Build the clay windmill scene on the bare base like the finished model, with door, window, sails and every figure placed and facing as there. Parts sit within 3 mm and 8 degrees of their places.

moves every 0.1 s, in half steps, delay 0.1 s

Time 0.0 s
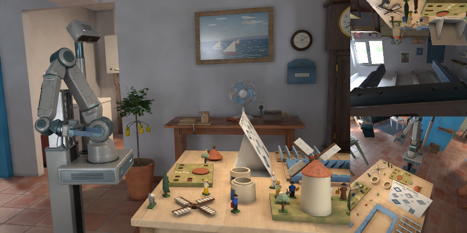C509 R413568603598514484515510598110e367488661

hold
R500496500
R500484500e500484500
R500468500e498466500
R500454500e504454501
R500448500e513452503
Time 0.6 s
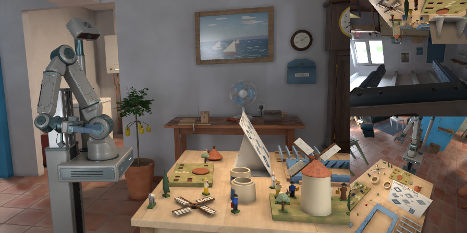C509 R413563603598514484515510598110e367484661

R502452500e509454502
R500456500e502458500
R498458500e498458500
R500458500e498458500
R502460500e498458499
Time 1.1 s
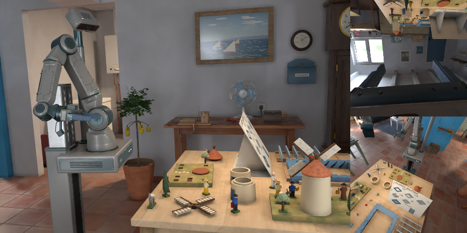C509 R413550603598514484515510598110e370472662

R500464500e491462498
R500474500e479470497
hold
hold
hold
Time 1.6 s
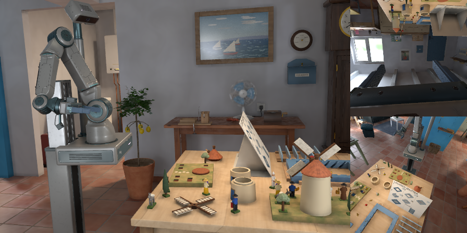C509 R413544603598514484515510598110e366464661

hold
hold
B500500498
B501500489
R500500500 B503500474
B506500456
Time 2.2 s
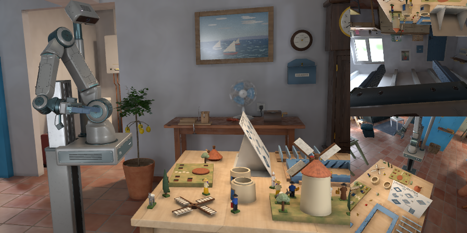C509 R412544603598514483515510598110e367464661

R500500500 B508500443
B508500433
B509499428
B509499427
R500500500 B509499431
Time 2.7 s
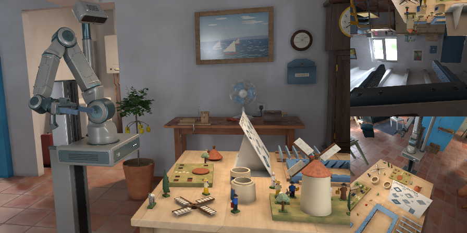C509 R402544599592514464535510593110e369464665

B508499438
B506500449
B504500463
B503500479
B504500497
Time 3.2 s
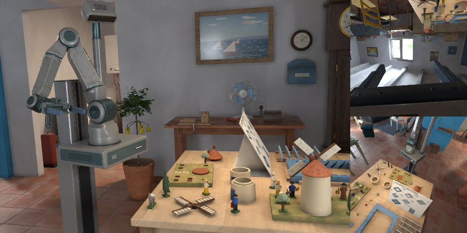C509 R390544597582514445554510584110e373464669

R502500500 B513500516
B526501536
R507500496 B540502553
B549503563
B553503565
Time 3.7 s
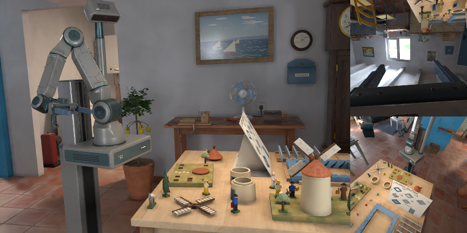C509 R404544592586514451548510587110e381464662

B551503562
B544502554
B533501540
B518501522
hold
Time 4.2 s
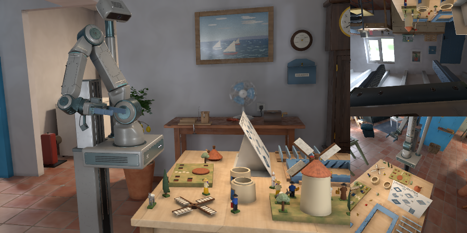C509 R443544584595514470528510595110e405464648

hold
hold
hold
hold
hold
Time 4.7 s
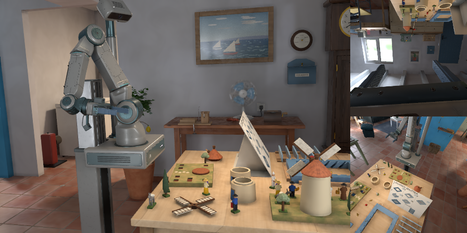C509 R444544584595514472527510596110e406464648

R508504500500492502460
R520508499501482504460
R532514496501468506460
R544518495502456508467
R566528508501446510500
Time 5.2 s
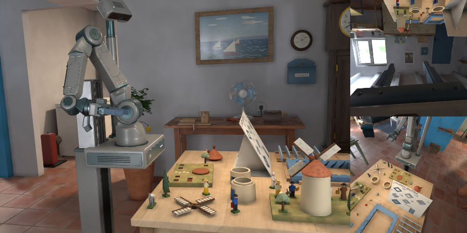C509 R448546584597516484515509598065e402466645

R583534528499438513500e479524419
R589536542497432513500e494524404
R585536542495430514500
R573534537495428514500
R566532531493428514500
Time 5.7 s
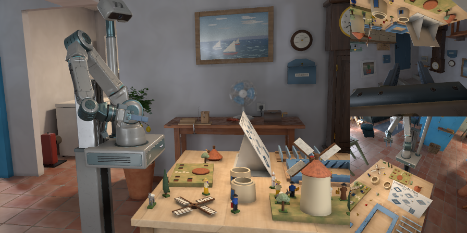C509 R469554590588527539458509590041e396474622

R560530524490428511500
R557530521488428509500e565534389
R552530518488430509500e581532397
R551528516487430507500e591534405
R549526512486428503500e598536415
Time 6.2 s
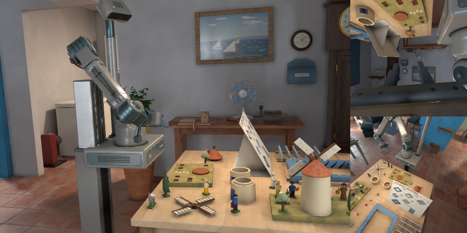C509 R485563596543540581410507544041e409483592

R548528509486428501500
R547528507486428501500
R547526505485428500500
R546526503485428498500
R548528500486428495500
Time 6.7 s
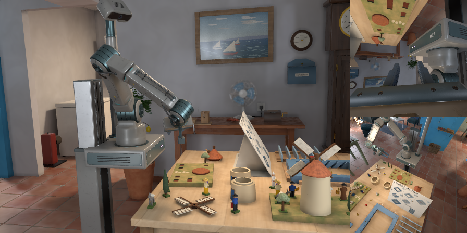C509 R497570597484551585403506478041e437494573

R547528498486430493500e615528490
R549526498487430491500e610524501
R548526496489428488500e605526508
R552526493491428488500
R554526493493428487500
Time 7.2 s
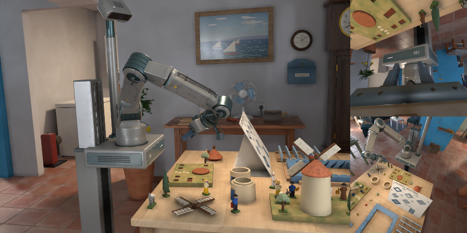C509 R511577597441562552437505422041e467502570

R556526494492428485500
R558526494494428485500
R560526493496428484500
R562528493500428485500e561502536
R565526494500428485500e552488543
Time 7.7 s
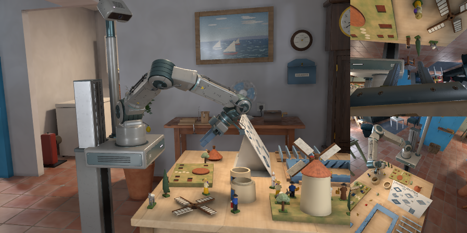C509 R526584594430572503499504400041e488509575

R567526495502428485500e542494535
R569526497504428484500
R571528496507428486500
R570526501509430487500
R558522502508444490500
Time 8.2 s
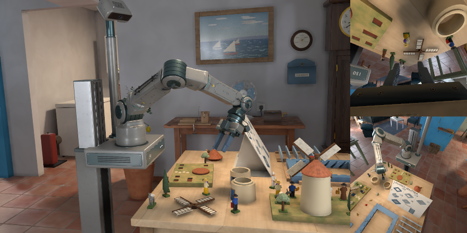C509 R544591593451580465562503421041e499509583

R546516501506456492500
R539512500507464494500
R538514503507464494500
R538514503507464494500
R538514503507464496500
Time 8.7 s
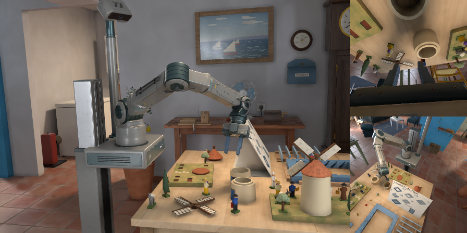C509 R558595593474585454589502454041e501512583

R540514504505466497500
R540516504505464497500
R541514506508464498500
R540514504508464498500
R543514506508464498500
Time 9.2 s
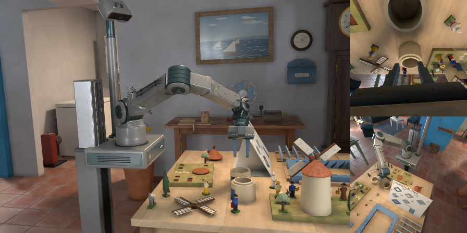C509 R568599594492588453599502486041e502515582

R543514506508464498500
R543514506508464498500
R543516506508464500500
R543518508508464500500
R543516508506466499500
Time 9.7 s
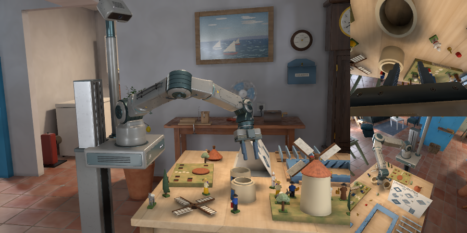C509 R580603595507591460598501519041e503519581

R534512506504472499500
R528508503504480501500
R524508504504482501500
R522508505504482501500
R522508505502484500500
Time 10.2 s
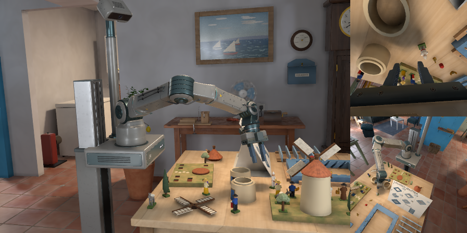C509 R588606596515593466591501542041e505524580

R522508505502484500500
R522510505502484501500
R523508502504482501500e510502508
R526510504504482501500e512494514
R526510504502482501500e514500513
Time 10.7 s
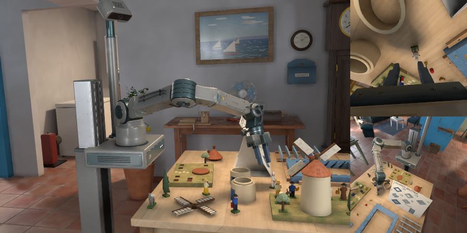C509 R595609597519594472583500556041e507527581

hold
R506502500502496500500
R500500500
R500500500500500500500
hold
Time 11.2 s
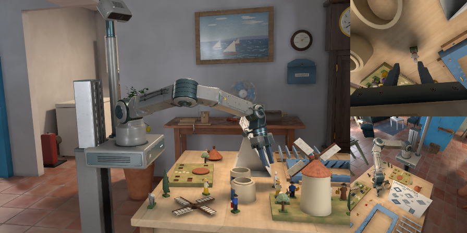C509 R598610598520595475578500563041e509527583

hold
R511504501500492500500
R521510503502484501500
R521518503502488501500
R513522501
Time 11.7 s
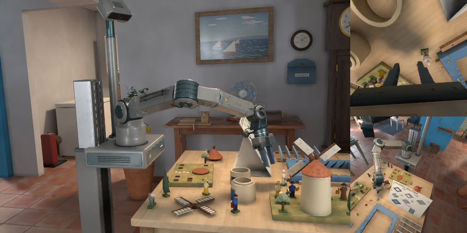C509 R600611598521595476574500567041e510529583

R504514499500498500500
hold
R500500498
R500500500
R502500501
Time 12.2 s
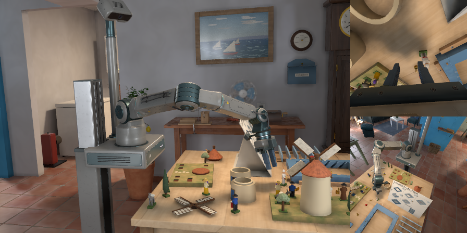C509 R602614598521595477573500569041e511531584

R509496504500498498500
R523492509497498495500
R541488514492494492500
R554486517489492488500
R550488516489492490500
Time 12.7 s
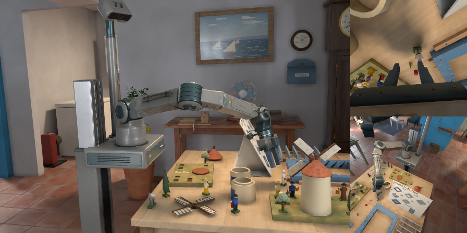C509 R608612600526593474570500571041e514531586

R538494513494496491500
R522504507497498495500
R510512499
R503510497
hold
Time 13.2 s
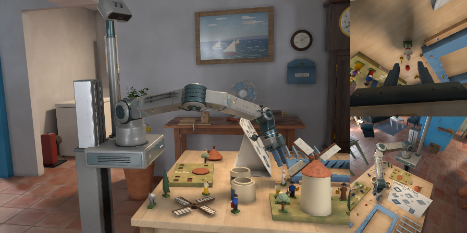C509 R616613602531591471568500573041e519533592

hold
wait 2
R500510500
R502522500
R507540496
R509554494
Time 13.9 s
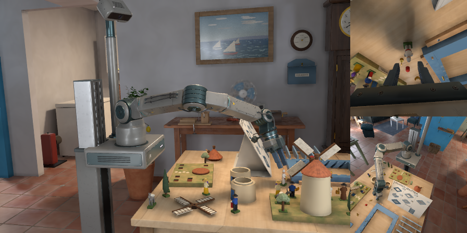C509 R616615602531591471568500573041e519534592

R508560492
R508556492
R507542494
R505528497
R503512497
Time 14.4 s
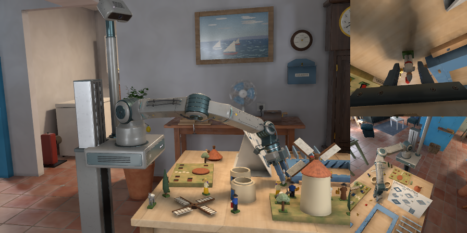C509 R618629600531591471568500573041e522544593

hold
hold
R498500500500500500460
hold
hold
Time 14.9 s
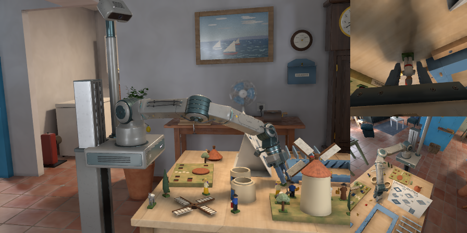C509 R618631600531591471568500573026e522545594

hold
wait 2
R500484500
R500466500500502500500
R494440501500508500500
R485418506500516502500
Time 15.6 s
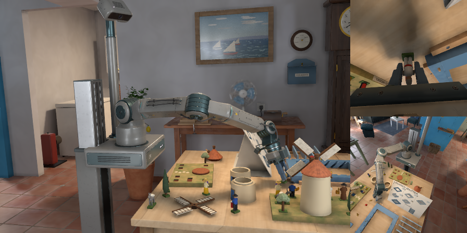C509 R618626600531591471569500572026e522543593

R475394508500528502500
R464384511500538502500
R441390513498546500500
R416408511499550502500
R390434505500554502500
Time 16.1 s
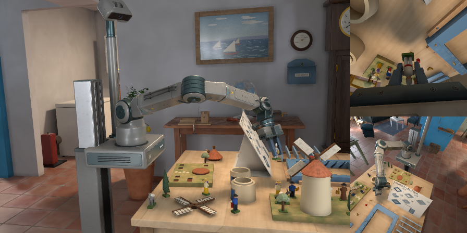C509 R607599603521590463588500547026e518525594

R374460499500556502500
R365482497500560502500
R362494500501562504500
R361500504499562504500
R361502512499564504500
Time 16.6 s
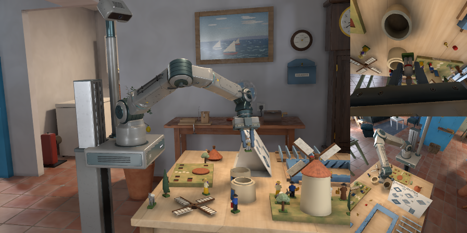C509 R574591604499591458600499497026e505508589

R365502528500566502500
R369500543500566502500
R377498560500566502500
R385498576501566504500
R397500590501564504500
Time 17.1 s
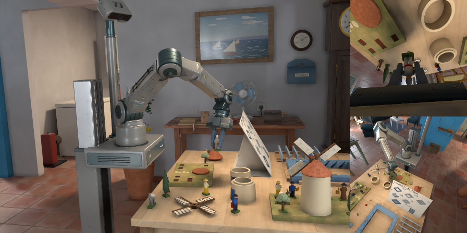C509 R540591615476591465582499442026e494498587

R408500602500564502500
R417500612500562502500
R424500616500562502500
R428506617500560502500
R430512615500556502500
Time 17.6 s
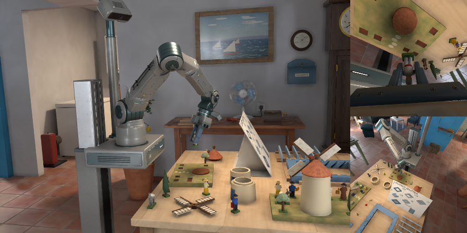C509 R518591643461591483538499408026e495491594

R435528603502550501500
R443542585502544501500
R458548556502534501500
R475546533502524500500e531524507
R484546518502518500500
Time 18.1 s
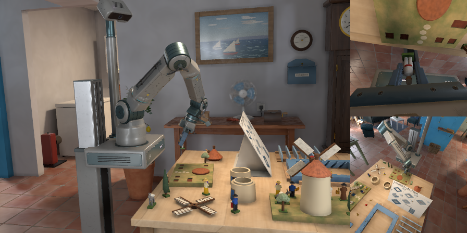C509 R505601665457590499501500400026e503491603

R486548512500518500500
R484560510500518500500e532538502
R484570510500518500500e538560488
R489560507500512500500e536568479
R497542503e526560479
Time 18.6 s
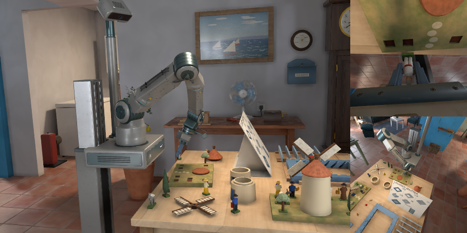C509 R501617668457590506485500401026e511502602

R500520502
hold
R500500500
hold
R502502500
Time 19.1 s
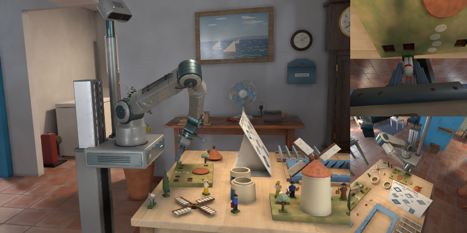C509 R501621668458590506484500401026e515509600

R503510497501500498500e500510492
R505520497501500496500e504524484
R505524497501502496500e506530484
R505524497e507528488
R504520499e507522494
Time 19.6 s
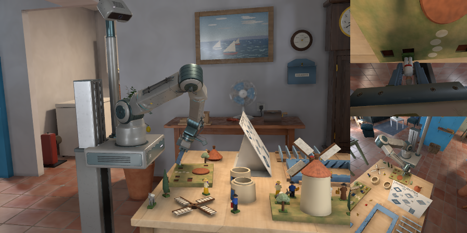C509 R502625667460591507483501401026e516514597

R502514500
R500508500
hold
hold
hold
R500500500500500500511
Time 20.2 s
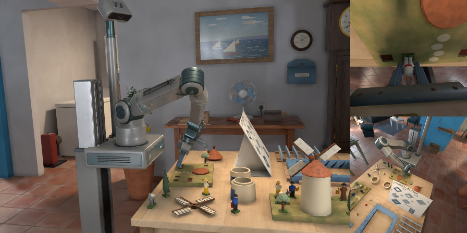C509 R502628667460592507483501401026e517517597

hold
hold
hold
hold
hold
R502484500
